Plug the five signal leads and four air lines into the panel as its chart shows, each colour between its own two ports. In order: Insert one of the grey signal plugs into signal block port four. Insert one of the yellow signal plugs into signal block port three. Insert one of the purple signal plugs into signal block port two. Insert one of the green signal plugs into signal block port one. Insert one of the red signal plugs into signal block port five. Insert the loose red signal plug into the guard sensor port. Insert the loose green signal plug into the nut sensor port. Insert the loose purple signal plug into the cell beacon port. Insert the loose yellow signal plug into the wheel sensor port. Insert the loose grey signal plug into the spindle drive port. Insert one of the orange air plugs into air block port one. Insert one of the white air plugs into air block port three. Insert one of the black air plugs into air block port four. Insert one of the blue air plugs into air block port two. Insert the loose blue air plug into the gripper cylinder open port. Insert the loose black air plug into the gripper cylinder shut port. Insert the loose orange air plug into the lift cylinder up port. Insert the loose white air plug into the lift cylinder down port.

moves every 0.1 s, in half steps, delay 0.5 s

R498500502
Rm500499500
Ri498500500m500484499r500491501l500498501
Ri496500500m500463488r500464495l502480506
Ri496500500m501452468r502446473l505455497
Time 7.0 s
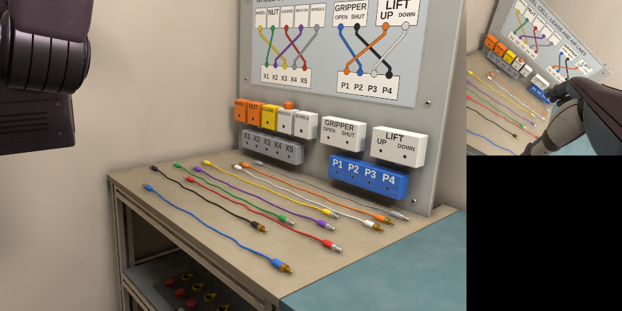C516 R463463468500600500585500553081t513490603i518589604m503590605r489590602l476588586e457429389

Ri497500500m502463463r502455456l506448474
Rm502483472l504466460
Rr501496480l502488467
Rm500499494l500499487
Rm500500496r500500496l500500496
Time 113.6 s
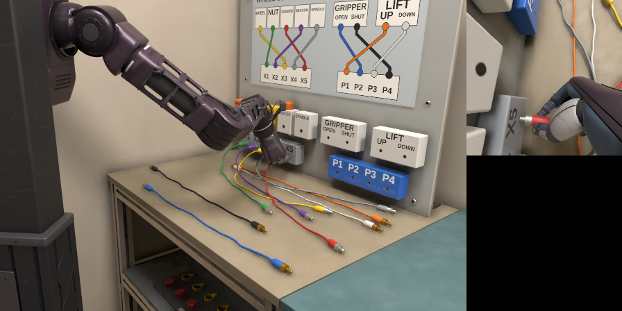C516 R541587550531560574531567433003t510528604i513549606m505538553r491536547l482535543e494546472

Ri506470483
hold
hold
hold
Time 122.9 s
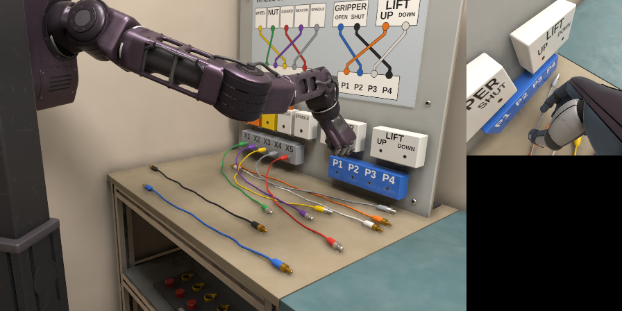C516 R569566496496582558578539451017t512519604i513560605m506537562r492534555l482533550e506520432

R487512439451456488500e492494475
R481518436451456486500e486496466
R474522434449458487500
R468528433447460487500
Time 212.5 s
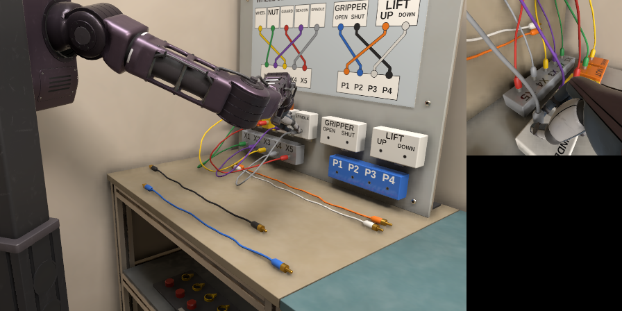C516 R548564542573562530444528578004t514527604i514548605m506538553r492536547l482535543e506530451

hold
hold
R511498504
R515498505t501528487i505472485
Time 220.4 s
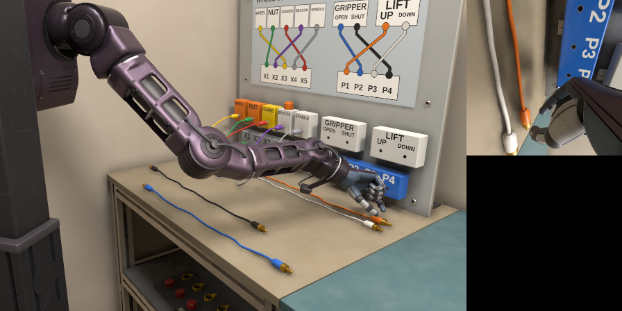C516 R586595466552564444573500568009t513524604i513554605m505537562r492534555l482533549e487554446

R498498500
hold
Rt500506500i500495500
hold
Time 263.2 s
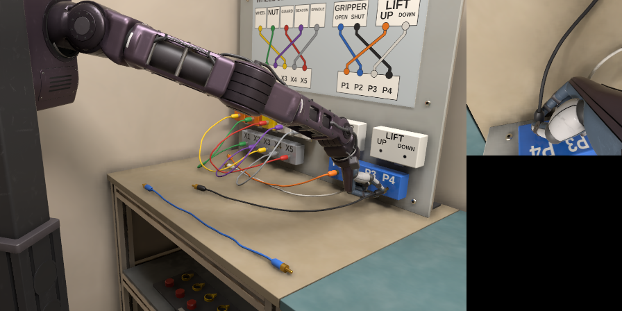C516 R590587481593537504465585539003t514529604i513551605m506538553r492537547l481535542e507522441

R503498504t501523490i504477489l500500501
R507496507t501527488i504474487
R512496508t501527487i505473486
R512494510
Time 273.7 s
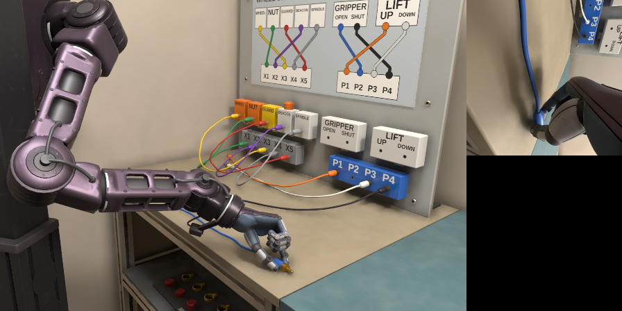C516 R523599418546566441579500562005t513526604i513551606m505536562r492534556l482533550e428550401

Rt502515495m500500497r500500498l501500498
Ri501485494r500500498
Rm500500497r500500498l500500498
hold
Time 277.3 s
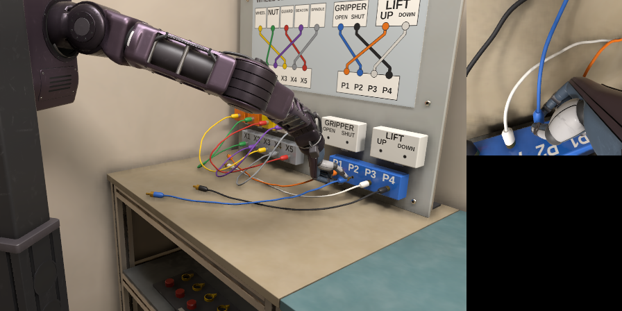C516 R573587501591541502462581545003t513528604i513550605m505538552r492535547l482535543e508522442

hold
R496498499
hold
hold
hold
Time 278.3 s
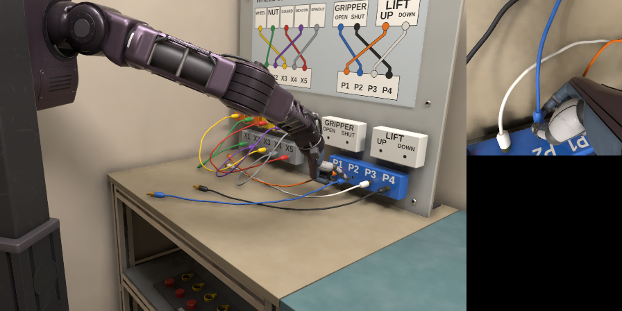C516 R573587501591541502462581545003t513528604i513550605m505538552r492535547l482535543e508522442

R505500505
R503498506
R503498506
R505498505
R505500505
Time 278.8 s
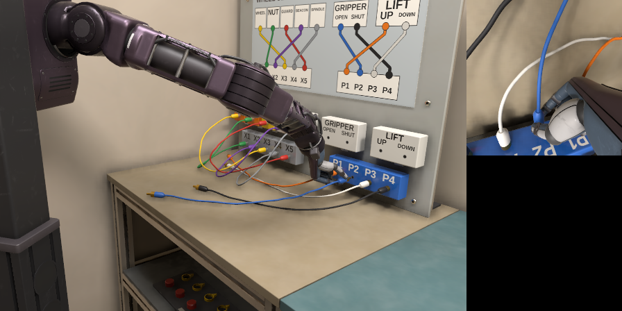C516 R574587501592539502465581547003t513528604i513550605m505538552r492535547l482535543e507524443

hold
R500498502
hold
hold
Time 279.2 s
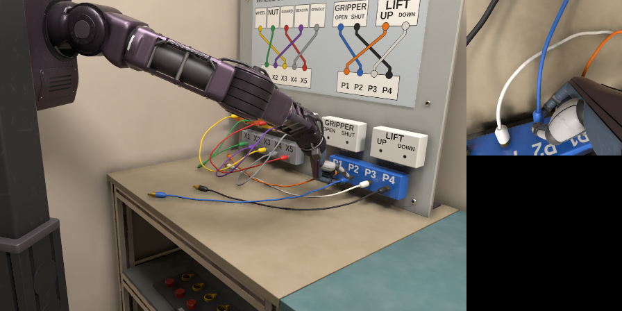C516 R575587502592539502465581547003t513528604i513550605m505538552r492535547l482535543e507525444

R505496503t502522491i504478490m500500501r499501500
R509496506t502526488i505474487
R512496510t502527488
R512496510i505474486
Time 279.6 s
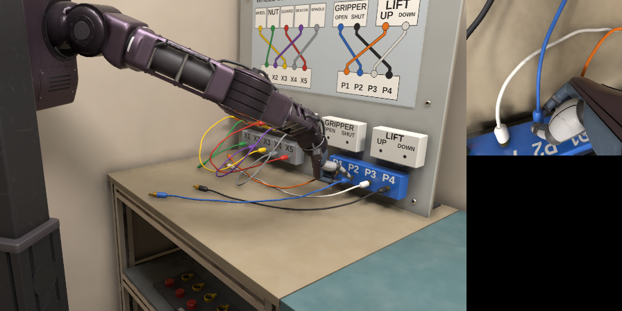C516 R576587503592539502465581547003t513528604i513550605m505538552r492535547l482535543e507525445

R508496509i505473486m500500499r500500499
hold
hold
hold
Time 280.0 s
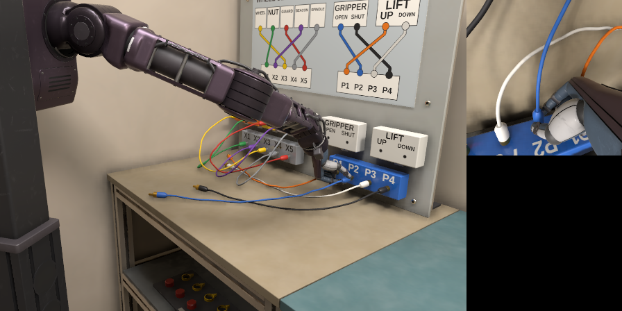C516 R577587503592539502465581547002t513529604i514549605m505538553r491536547l482535543e507526446

hold
R509496506
R514496510
R516496511
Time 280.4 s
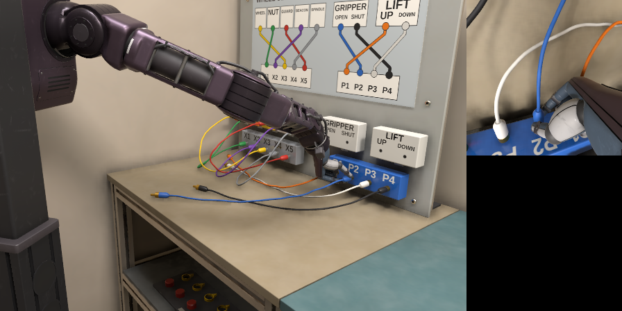C516 R577587504592539502465581547002t513529604i513549605m505538552r491536547l482535543e507527447

R519496513
hold
hold
hold
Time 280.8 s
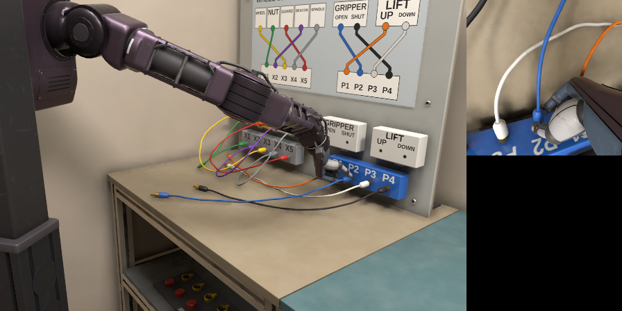C516 R578587504592539502464581547002t514529604i513550605m505538552r491536547l482535543e507527448

hold
hold
R507498505
R500498500
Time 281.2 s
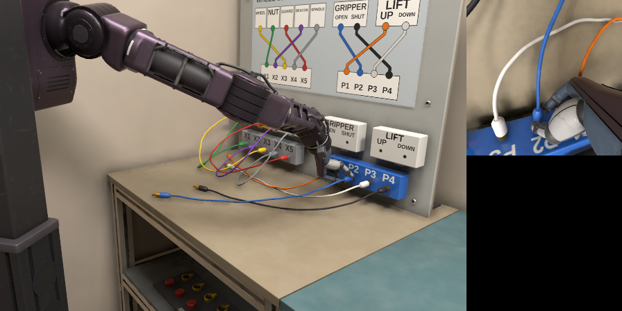C516 R579587505592539502464581547002t514529604i513550605m505538552r491536547l482535543e507528449

R493500497
R491500495t502527487
R489500498
R491500497
hold
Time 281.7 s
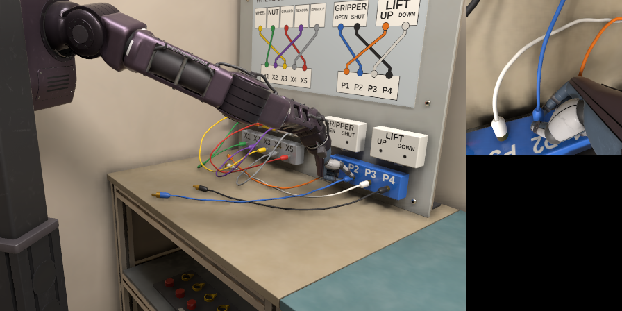C516 R578587505592539502464581547002t514529604i513550605m505538552r491536547l482535543e507527448

hold
R496498499
hold
hold
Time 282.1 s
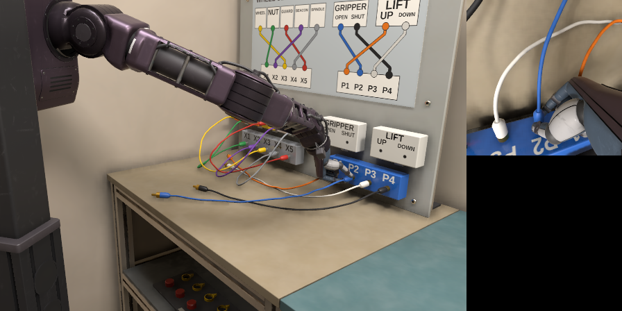C516 R578587504592539502465581547002t513529604i513550605m505538552r491536547l482535543e507526446

R496498499
hold
R496498499
hold
hold
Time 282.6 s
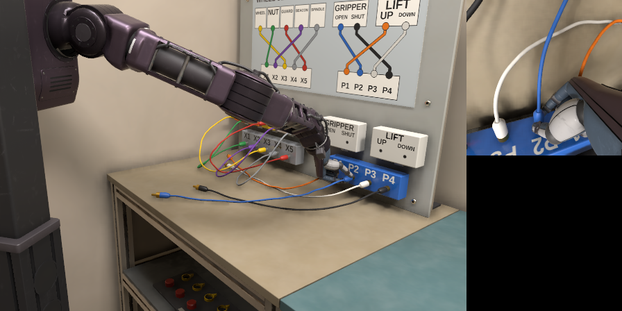C516 R578587504592539502465581547002t512529604i513550605m505538552r491536547l482535543e507526447

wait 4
Ri506472485
Rt503520491i504479490m500500502r500500501l500500501
R494500499t501505498i501495497m500499506r500499503l501498503
Rt500492500i499508500m500499508r500498507l501498506
Rt500490500i499510500m500499505r500499505l500499504
Rt500489501i499510501m500500503l500500502
Rt500494501i500505501m500500504r500500503l500500501
R494500501t500498500i500501500r500500503l500500501
Rt500501500m499501505r500500504
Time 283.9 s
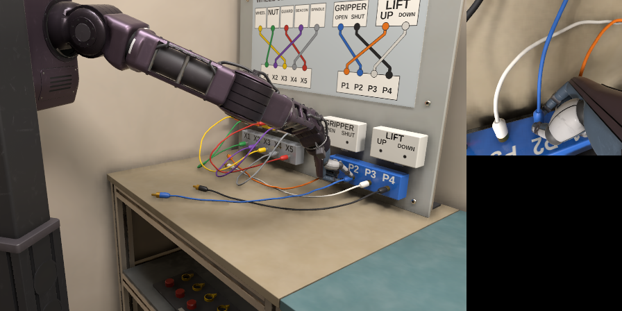C516 R578587504592539502465581547004t512527604i513552605m505536557r491535550l482534545e507526447

Rr500500504l500500501
Rr500501504
Rl501499501
R492500503
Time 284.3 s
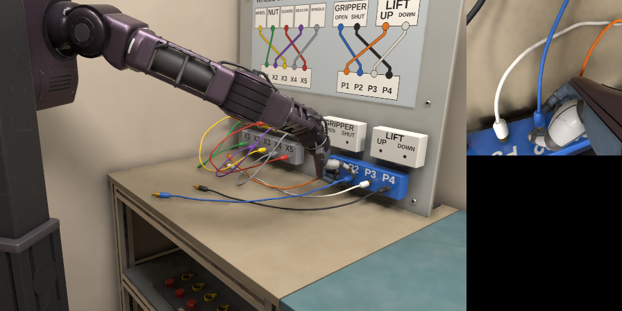C516 R578587504592539502465581547018t512518604i513561606m506536562r492533554l482533548e507526446

R472490505m500500499
R445476510500502500500m501500498
R418460519502512512500
R405448525507524525500r500500499
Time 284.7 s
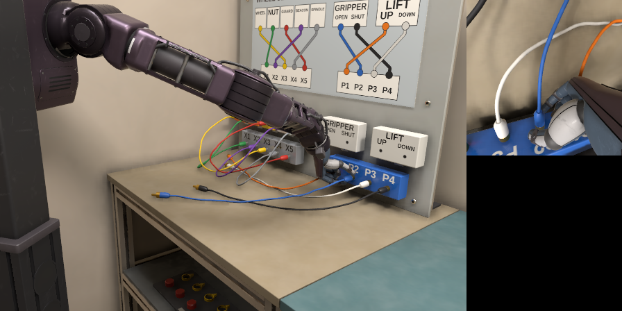C516 R578587504592539502465581547017t512519604i513560605m505537565r492533556l482533549e507526446

R399454528509534539500
R402468530510540547500r500500498
R406482529513544550500
R407490527513544552500
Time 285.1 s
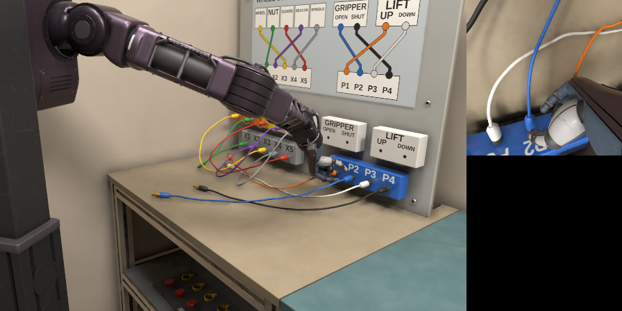C516 R569583505591541500464579549017t512519604i513560605m505537563r492534558l483532550e508521442

R406492521514544554500e500508510
R405496517514544554500e505488505
R404498509511544553500e505478495
R403502505512544555500e501484486
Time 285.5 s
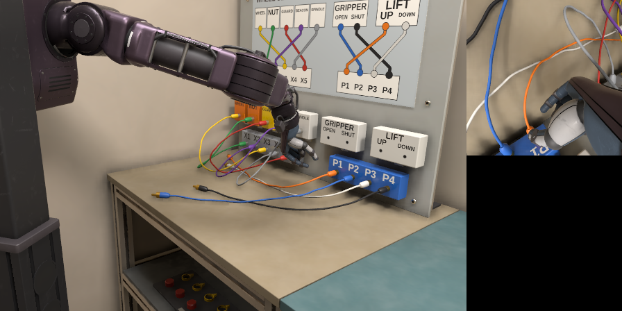C516 R549577510573566482458564565017t512519604i513560605m506537563r492534556l483532550e509519443

R402506499514542554500e497492474
R401508493514542554500e489510463
R398510486514542556500e479528451
R397514480514542556500e465550439
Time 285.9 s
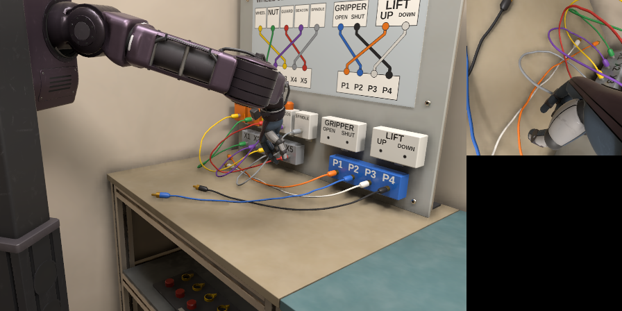C516 R529577513537589472461542582017t512519604i513560605m506537563r492534556l483532550e509518444

R398516473516540554500e451562430
R394520466516540556500
R395524460516538556500
R397530457514536554500
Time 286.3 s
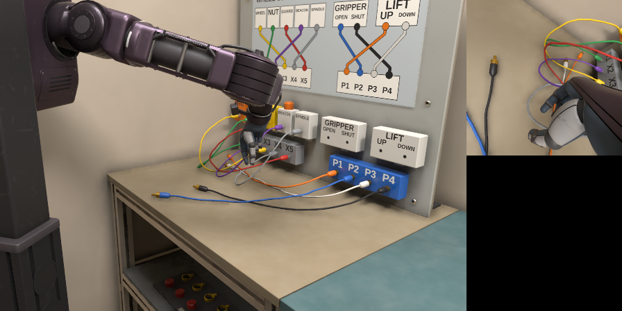C516 R508579512494597476475521594017t512519604i513560605m506537563r492534556l483532550e507519437

R414532462512528543500
R434534473509520529500
R463524486505510515500
hold
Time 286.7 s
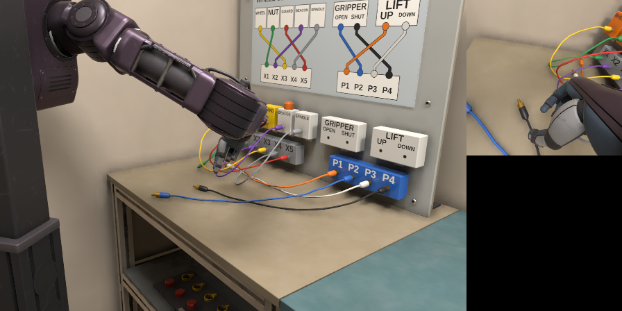C516 R486583506454588494497505600017t512519604i513560605m506537563r492534556l483532550e495532422

hold
hold
hold
R480510504500502500500
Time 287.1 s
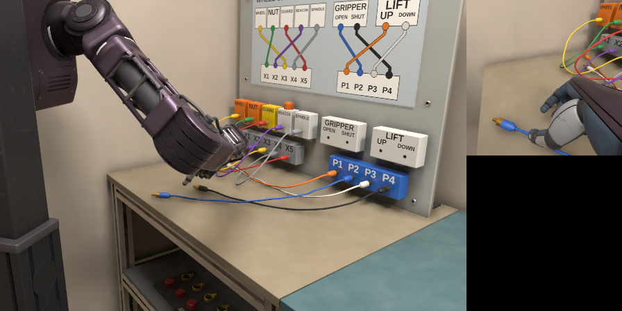C516 R472588500435576508512500599017t512519604i513560605m506537563r492534556l483532550e481541412

R463522507
R451528511500504500500
R453526510
R463524507
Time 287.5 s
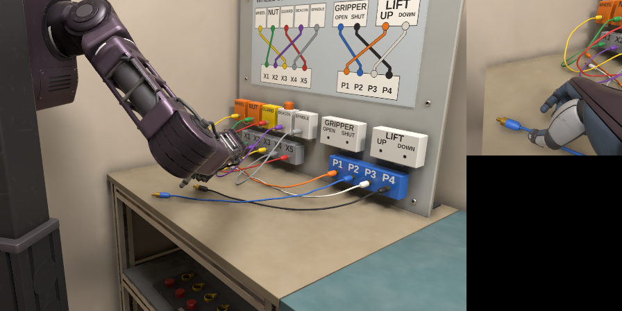C516 R472589500435575508512500599017t512519604i513560605m506537563r492534556l483532550e481541412

R472522505
R478522504
R480520504
R487514504
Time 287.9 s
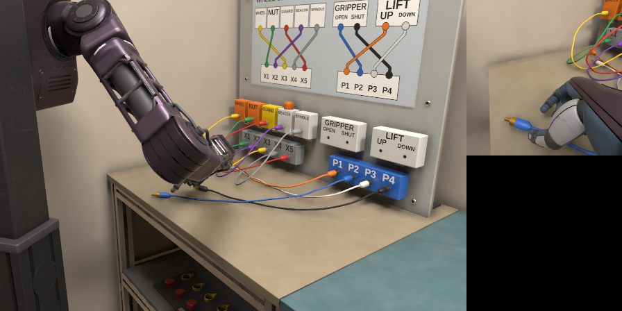C516 R464594502435575509514500599017t512519604i513560605m506537563r492534556l483532550e477545412

hold
hold
Rt499505500i500496500
hold
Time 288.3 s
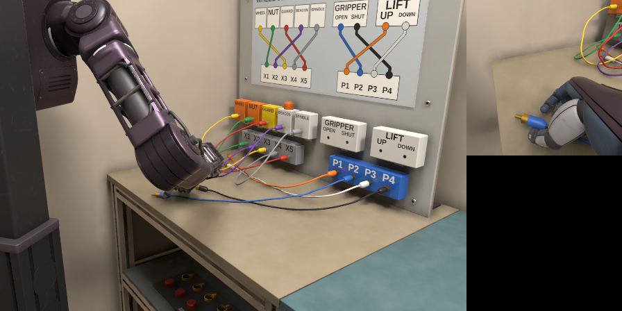C516 R459598502435575510514500599017t512519604i513560605m506537563r492534556l483532550e474547413

Ri500496500
Rt499505500i500495500
Rt499504500
Rt499504500i500495500
Rt499505500i501495500
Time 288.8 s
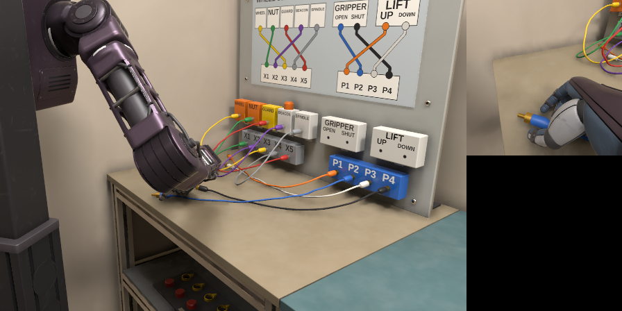C516 R458599503435575510514500599015t514520605i513559605m506537563r492534556l483532550e474548413

Rt499505500i501495500
Rt499505500i501494500
Rt499505498i500495498r500500499
Rt499512495i501488495m500500497r500500497l500501499
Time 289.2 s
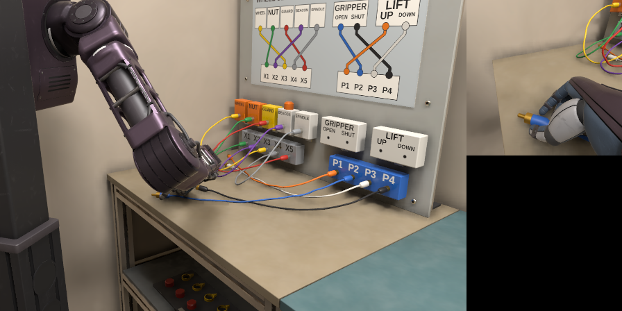C516 R458599503435575510514500599008t514525605i513554605m506537563r492534556l483532550e474548413

Rt501519492i503481492l500500498
Rt501520492
R500498500t501519493m500500497r500500498l500500498
R500496500t500513496i500487495r500500498l501500498
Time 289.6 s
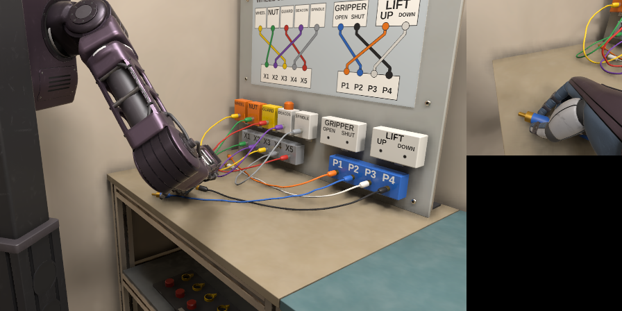C516 R458598503435575510514500599004t514527605i514552606m506537563r492534556l483532550e474548413

R498496502t500507498i499491497m500500497r500500498
Rt501507498m500500497r500500498l501501498
Rt502508498r500500498l500500498
Rm500500498r500500498
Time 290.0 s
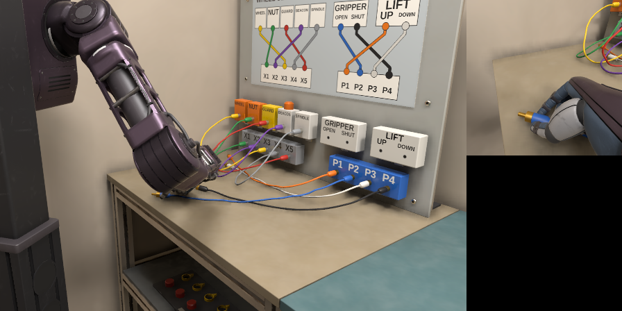C516 R458599502435575510514500599002t514529604i516551606m506537560r492534553l482533548e474548413

Rm500500498r500500498l500500498
hold
R504486501498502500500t501513496i501488496m500501498r499501498l500501499
R513460506498504500500i502487495
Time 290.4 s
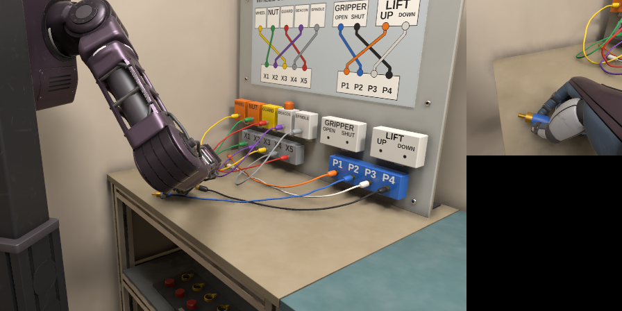C516 R458598502435575510514500599003t513528604i514551606m506537556r492534551l483533546e474548413

R530434511497514505500t502514495i502486495
R554414517496528513500r500501499l500501500
R572406518493540519500t501516494i502485494
R583406520494546523500t501518493i503482493r500501499
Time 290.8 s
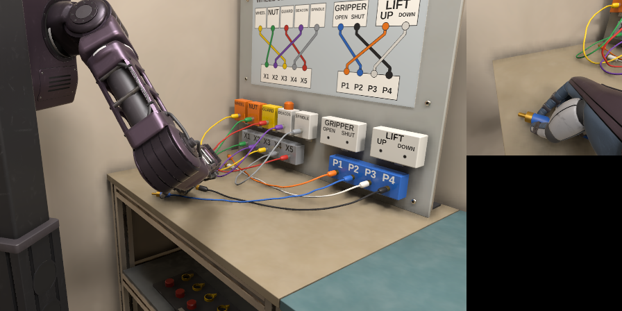C516 R458598502435575510514500599003t514528605i514551606m506537554r492534549l482533544e474547412

R589412521492550524500t502521492i504479491r500501499
R593418522492552524500t502523490i505476489
R597424521492556524500t502526488i505474487
R599428521492558526500t503528486i506472485
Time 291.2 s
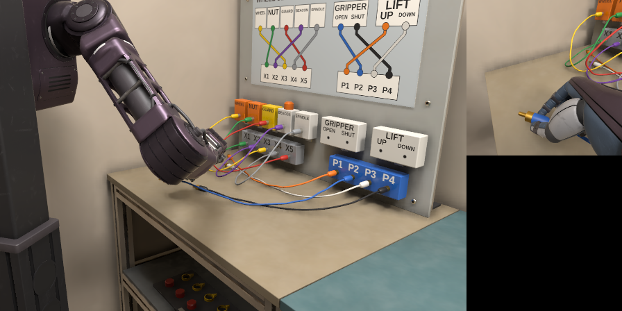C516 R467584505433572517527503596003t515529604i513551605m506538553r491535548l482534543e479541410

R599436519492558526500
R599444517492560524500
R596452513492560524500
R592460512492560524500
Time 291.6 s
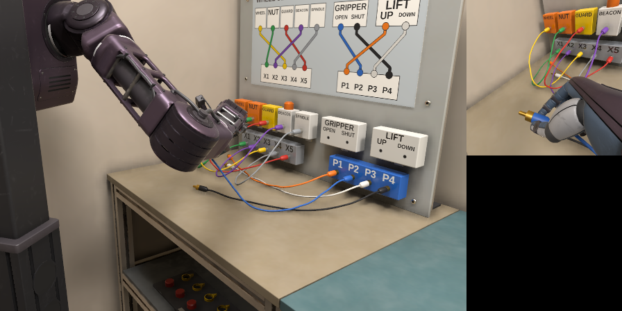C516 R485566509431562537557515581002t514529604i513550605m506538553r492536547l482535543e483536410

R587468511492560522500
R585478509492562522500
R580486506492562522500
R578496504491562520500
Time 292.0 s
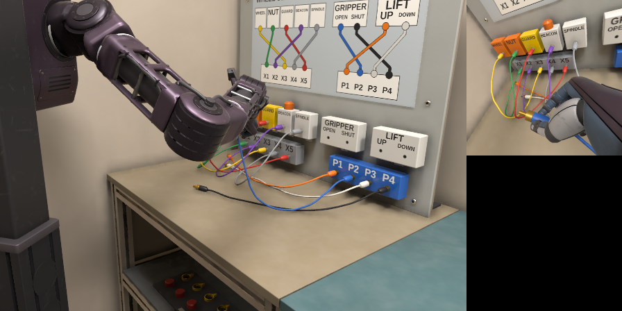C516 R505554513441554560580531551002t515530604i513550605m506538553r492536547l482535543e488533413

R573504501491562520500e528482530
R569514500491562520500
R565524499489560520500
R563532499489560518500t502527487i506471485
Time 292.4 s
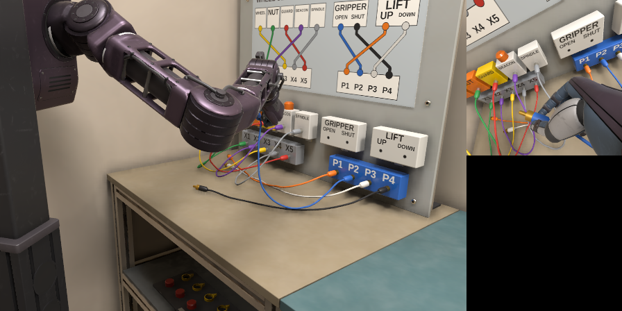C516 R524548515461549578587547514002t515530604i513550605m506538553r492536547l482535543e494531418

R561542501489562518500
R557554502489562518500e536466553
R552556505490552514500
R548550510494536509500
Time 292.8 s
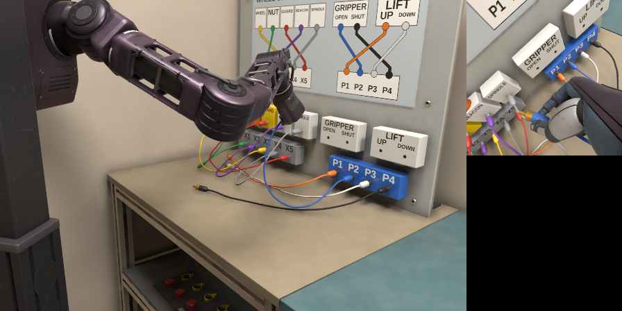C516 R540549516489550586577559475002t515530604i513550605m506538553r492536547l482535543e499527425

R534534510497520505500
R515514505
hold
Rt500520492i505478490l500501499
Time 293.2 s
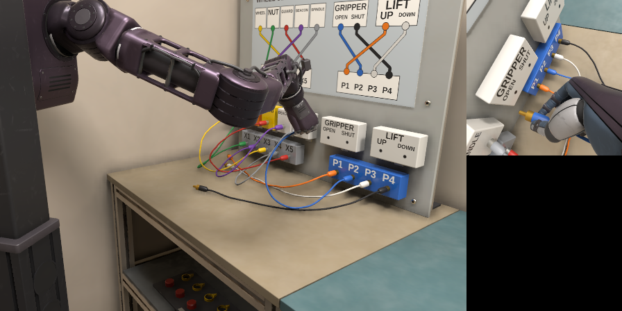C516 R553559516517557580552564444002t515530604i513550605m506538553r492536547l482535543e506522434

Rt499512496i503485494r500501500
hold
hold
Ri502486495
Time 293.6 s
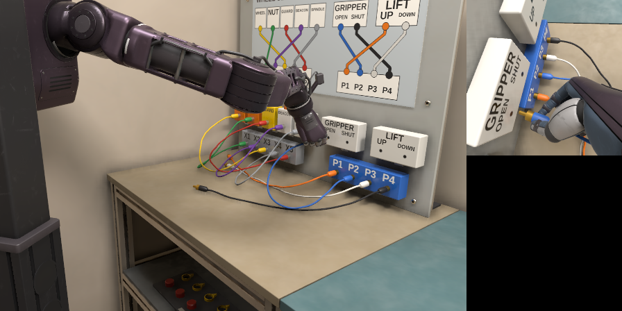C516 R560565517525559577542565436002t515530604i513550605m506538553r492536547l482535543e508520439

hold
hold
hold
hold
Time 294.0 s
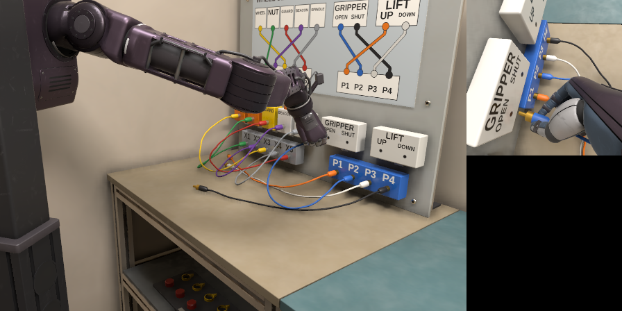C516 R560565517525559577542565436003t514528605i514550605m506538553r492537547l482536542e508520439

hold
hold
R503498506498498502500
R510498510496496503500
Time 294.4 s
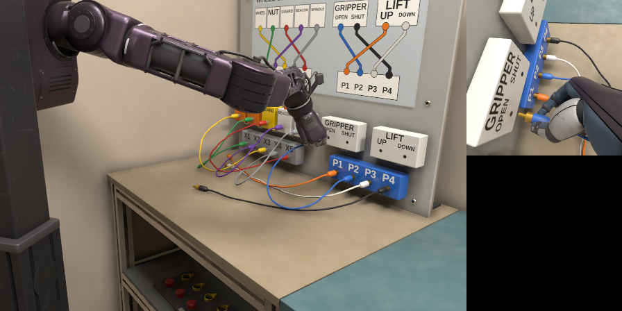C516 R560565517525559577542565436003t513529605i514550605m506538553r492537547l482536542e508520439

R512496512
R510498508
R505498507t502514496
R505498505
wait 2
